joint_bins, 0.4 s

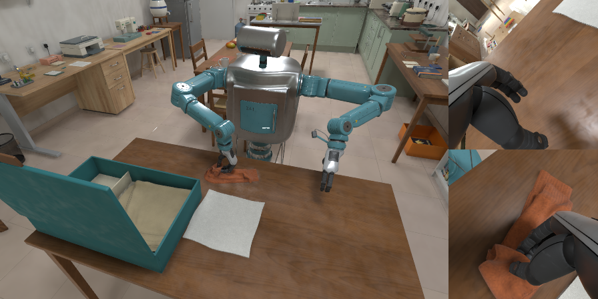R joints 107 19 -108 89 96 -73 -24, 497 -99 839, 3 -58 -82, -5 81 -58, 4, tips 16 38 124, 21 58 125, 4 58 125. L joints 119 75 -112 117 62 -57 52, 529 348 902, 0 0 -100, -100 0 0, 64, tips 15 -7 124, 21 -86 125, 4 -86 126. Torso joints 216. Base. Camera 1305 206 1592, -75 -26 -60, -31 95 -2

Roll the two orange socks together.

123 142 134 135 134 146 117 29 126 114 132 128 138 130 128 135 130 127 127 127 127 127 129 128 171 128 128 128 128 128 128 128 128 128 129 128 128 128
